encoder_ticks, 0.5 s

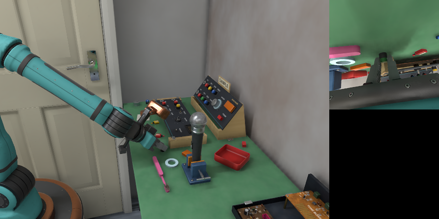R joints 2 -5 131 65 29 -89, 660 77 21, 60 42 -68, -58 82 0, 16. Camera 730 -729 571, -7 90 -44, 100 7 -1
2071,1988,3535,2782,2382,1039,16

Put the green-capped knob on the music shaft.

1983,1954,3481,2621,2374,1269,0
